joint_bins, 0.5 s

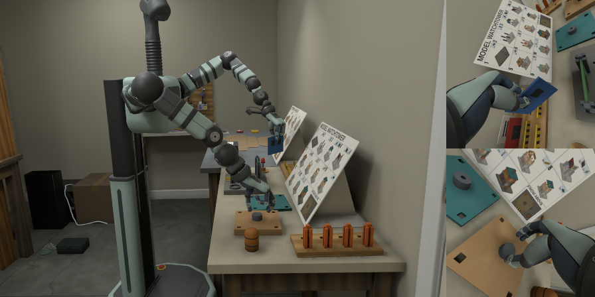R joints 114 61 27 97 14 8 -66, 521 -373 857, 0 1 -100, 99 14 0, 44, tips 13 11 105, 20 67 106, 5 67 105, -8 33 56. L joints 126 29 38 104 21 1 -51, 548 115 981, 1 1 -100, -81 59 0, 0, tips 13 -31 105, 14 -44 106, 6 -37 60, -8 -34 53. Torso joints 764. Base. Camera 627 -1350 1267, -21 95 -22, 98 21 -4

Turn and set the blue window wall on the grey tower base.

127 128 128 127 127 128 128 140 128 128 128 128 128 128 128 128 128 128 128 128 146 150 126 165 117 103 72 0 128 128 128 128 128 128 128 128 128 128 128 128 129 128 128 128
